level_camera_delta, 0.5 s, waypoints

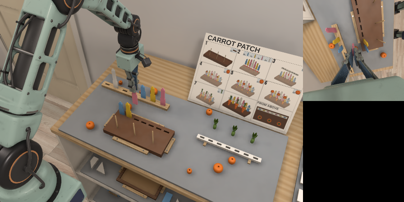R -92 757 778, 0 100 0, -47 0 -88, 5. Base. Camera 912, -2 73 68, 100 3 0

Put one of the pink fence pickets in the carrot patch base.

R505505432499500500495 B500500500
